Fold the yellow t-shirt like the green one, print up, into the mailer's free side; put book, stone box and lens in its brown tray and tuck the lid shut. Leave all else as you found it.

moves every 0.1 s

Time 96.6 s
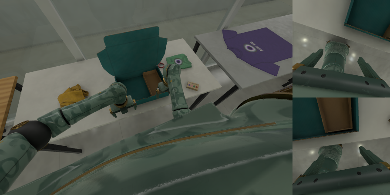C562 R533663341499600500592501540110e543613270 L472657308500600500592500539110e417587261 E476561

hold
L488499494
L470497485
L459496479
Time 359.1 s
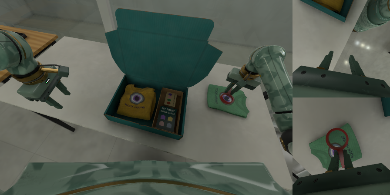C558 R608622331500600500415500553015e614586262 L422596303500600500489500401050e368547256 E500557

B507547433
B506542439
B504536448
B503528460
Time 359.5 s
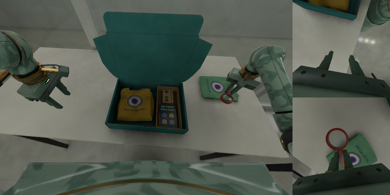C558 R608622331500600500415500553015e613586260 L422596303500600500489500401050e367547258 E500557

B502519473
B501509487
hold
hold
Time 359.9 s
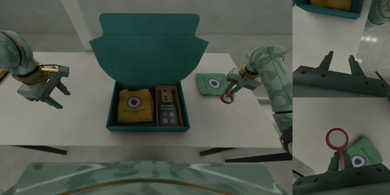C558 R608622331500600500415500553015e614586262 L422596303500600500489500401050e368547255 E500557

hold
hold
hold
hold
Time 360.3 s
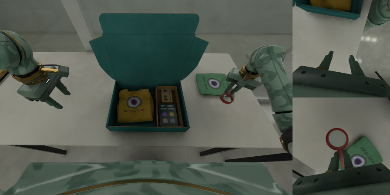C558 R608622331500600500415500553015e614586262 L422596303500600500489500401050e368547255 E500557

R484498493500496500500
R468496486500492500500e510494493
R463495484500491500500e510492494
R463495483499491501500e505496497
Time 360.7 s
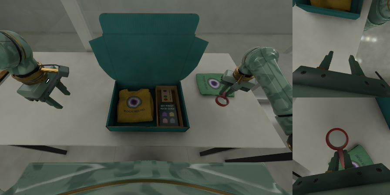C558 R597621327501600500411500545015e617585260 L422596303500600500489500401050e368547256 E500557

R463496483499491501500
R462496484500491501500
R462495484500491501500
R462495485499490501500
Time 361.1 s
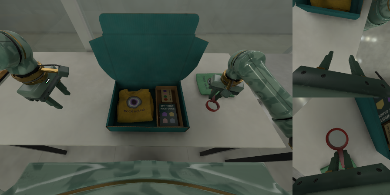C558 R581619320500600500405500532015e617584260 L422596303500600500489500401050e368547255 E500557

R462497489499491500500e496495513
R461499492500492500500
R460499494500493501500
R460499494500493501500
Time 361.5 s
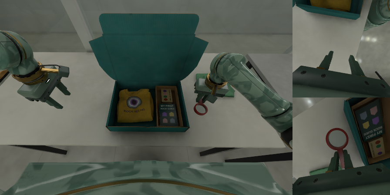C558 R564619316500600500402500520015e613584267 L422596303500600500489500401050e368547256 E500557

R460499494500493500500e485500520
R461500494500493500500e483498521
R461500494500493501500
R462500494500493501500
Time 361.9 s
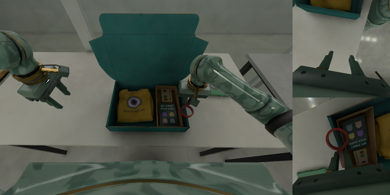C558 R546619313500600500400500509015e605583276 L422596303500600500489500401050e368547255 E500557

R469503496500495501500
R477506498500497500500
R480507499500497500500
R482508499e488503506
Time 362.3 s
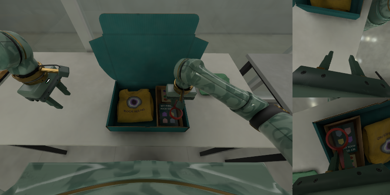C558 R534621312501600500400501502015e596586281 L422596303500600500489500401050e368547256 E500557

R489512499500499501500e493505501
R495515500e495510494
R498516499e495512491
R499514499e495511491
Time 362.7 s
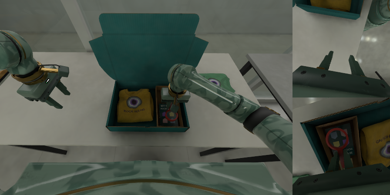C558 R531627312500600500400500501015e593589279 L422596303500600500489500401050e368547255 E500557

R500509500
R500503500
hold
hold
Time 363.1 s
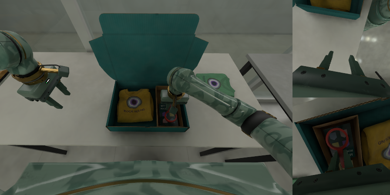C558 R531630312500600500400500502015e593591278 L422596303500600500489500401050e368547255 E500557

R500505499
R500511499500500499500
R500513499
R500513499
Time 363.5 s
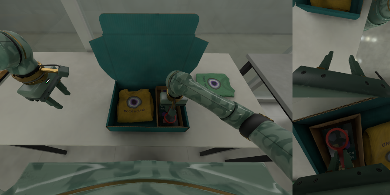C558 R531634312501600500400501502015e592593276 L422596303500600500489500401050e368547255 E500557

R500507499
R499502499
hold
hold
hold
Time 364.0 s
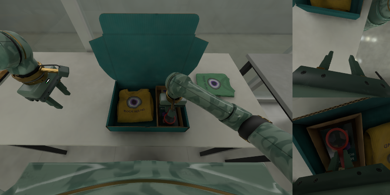C558 R530636312500600500400500502015e591594275 L422596303500600500489500401050e368547255 E500557

R501501500
R500503500
R500503500
R500503500
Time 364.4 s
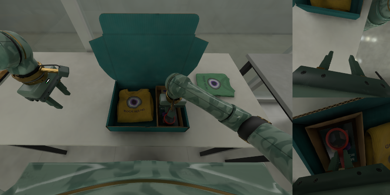C558 R531637312500600500400500502015e591595274 L422596303500600500489500401050e368547255 E500557

R500504500
R500504500
R500503500
R500499500
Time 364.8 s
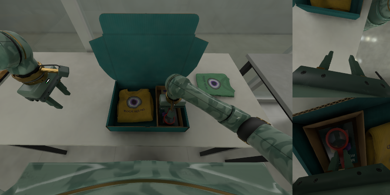C558 R530638312500600500400500502015e591596274 L422596303500600500489500401050e368547256 E500557

hold
hold
R500500499
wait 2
R500500499500499500520
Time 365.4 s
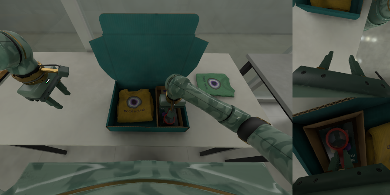C558 R530638312500600500400500501015e591595274 L422596303500600500489500401050e368547255 E500557

hold
hold
R501499500
hold
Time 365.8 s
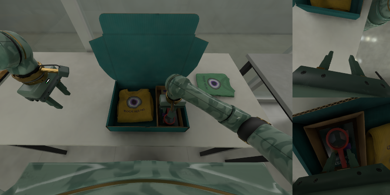C558 R531638312500600500400500501035e591595274 L422596303500600500489500401050e368547255 E500557

hold
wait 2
R500498500
R500487499501500501500
R500474499
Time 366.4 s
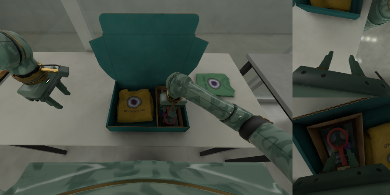C558 R531634312500600501400500501035e592594274 L422596303500600500489500401050e368547255 E500557

R502470499
R504471500
R505471500
R505473499
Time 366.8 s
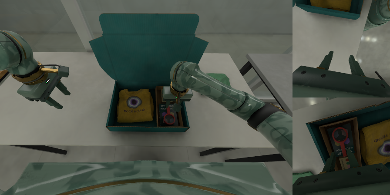C558 R532623312500600501400500501035e596586281 L422596303500600500489500401050e368547255 E500557

R503483499
R501494500
hold
hold
R500499500
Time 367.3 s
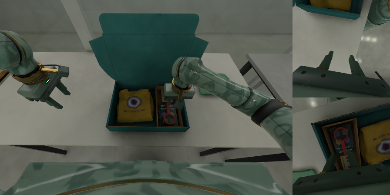C558 R533618312500600501400500501035e597582283 L422596303500600500489500401050e368547255 E500557

R500496500e502491502 L500496499e500496499
R500489500e506475505 L500489499e500490499
R501482499e507463505 L500482499e501484498
R500477499e506458504 L500477499e501479498
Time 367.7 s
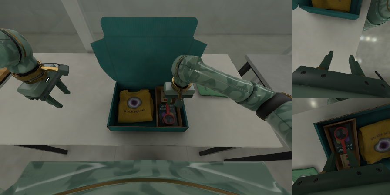C558 R533618313500600501400500501035e599576286 L422595305500600500489500401050e368547256 E500557

R500473499e505456504 L500473499e501476498
R500474500e503461502 L500474500e501477498
R500476500e502467500 L500477500e501478498
R500477500e502469500 L500478500e501479498
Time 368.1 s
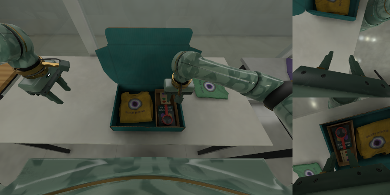C558 R533617316500600501400500501035e601568290 L422594307500600500489500401050e369546259 E500557

R500479500e501471499 L500479500e501480499
R501480499e501472499 L501480500e501480498
R500480499e501472499 L501480500e501480498
R500480500e500472499 L500480500e501479498
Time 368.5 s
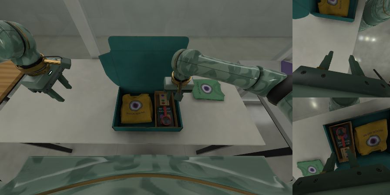C558 R533616318500600501400500501035e601564292 L422594310500600500489500401050e369546261 E500557

R500481500e500472499 L499481500e501479498
R500486499e500474499 L500485499e501481498
R500492500e500482500 L501492499e500488499
Re500492501
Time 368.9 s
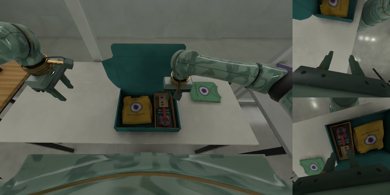C558 R533619321500600501400500501035e601563294 L422596312500600500489500401050e370548262 E500557

hold
hold
hold
hold
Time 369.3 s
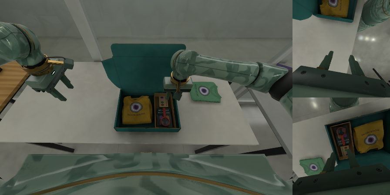C558 R533619320500600501400500501035e601562294 L422596312500600500489500401050e370547262 E500557

R507494501499507501500 L502498504500499498497
R513489503498514502500 L505497509500499497500
R515487505498516503500 L507496511500499497500
R516488504498516503500 L508496510500499496500
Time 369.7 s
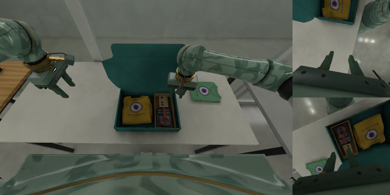C558 R537615322497600499402497517035e605559293 L424595315503600499491500400047e371548264 E500557

R516488504499516502500 L507496510500499496500
R515487504499516502500 L507497510500499496496
R514487504498516502500 L507497510500499496500
R515488504498516502500 L507496510500498497500
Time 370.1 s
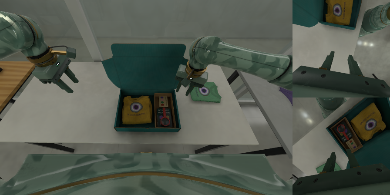C558 R543610324493600498408495538035e611555289 L427594319509600499492500400043e373549268 E500557

R515488505498517502500 L506496511500498497500
R515488504498516503500 L506497510500499496497
R515487504498516503500 L506497510501499496500
R515487504498516502500 L507496510501499496500
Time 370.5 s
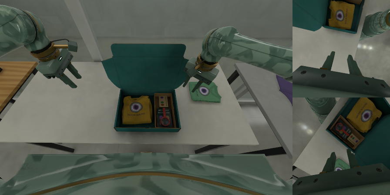C558 R551604326488599497423493563035e616551285 L430593324515599499494500400040e374550271 E500557

R515488505498516502500 L507496510500499496500
R515488505498516502500 L507496510500499497497
R515488505499516502500 L507497510500499497500
R515488504499516502500 L506497510500498496500
